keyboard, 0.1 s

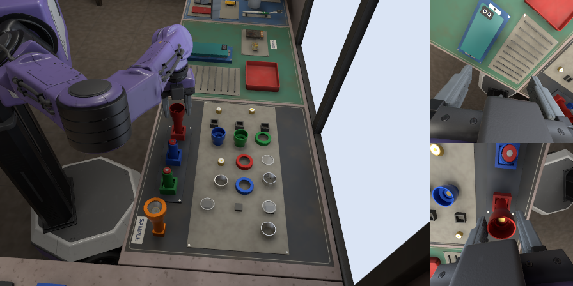R -78 614 652, 1 100 0, -97 1 -22, 49. L 5 492 1020, 0 100 0, 35 0 -94, 94. Base. Camera 722, 3 75 66, 100 -4 0

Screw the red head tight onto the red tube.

R> q11
